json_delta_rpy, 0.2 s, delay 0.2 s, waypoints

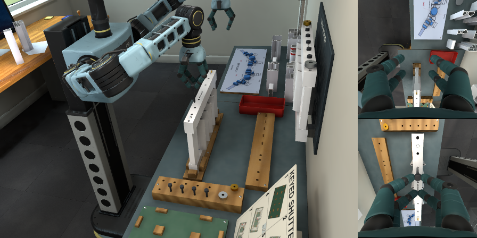R 444 -127 329, 0 -1 -100, -100 -1 0, 9, tips 19 -12 131, 19 14 131, -19 8 128, -19 -7 129. L 438 385 349, 1 0 -100, 100 1 1, 50, tips 18 33 131, 19 -33 131, -19 -33 131, -19 33 131. Base. Camera 733 -1051 834, -30 77 -56, 95 30 -10

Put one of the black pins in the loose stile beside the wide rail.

{"right": {"position": {"x": 1.2, "y": 12.9, "z": -9.9}, "rotation": {"roll": 0.6, "pitch": -0.4, "yaw": 0.0}, "grip": 0.00, "thumb": {"thumb_x": 0.0, "thumb_y": 3.0, "thumb_z": -1.0}, "index": {"index_x": 0.0, "index_y": -5.3, "index_z": -2.0}, "middle": {"middle_x": 0.0, "middle_y": 1.0, "middle_z": 1.0}, "ring": {"ring_x": 0.0, "ring_y": -1.5, "ring_z": 1.0}}, "left": {"position": {"x": -0.2, "y": -1.1, "z": 0.6}, "grip": 0.45, "thumb": {"thumb_x": 0.0, "thumb_y": 0.3, "thumb_z": -0.5}, "index": {"index_x": 0.0, "index_y": 0.1, "index_z": 0.1}, "middle": {"middle_x": 0.0, "middle_y": 0.1, "middle_z": 0.1}, "ring": {"ring_x": 0.0, "ring_y": -0.1, "ring_z": 0.0}}, "base": {"forward": 0.2, "left": -0.1, "turn_left": 0.0}}
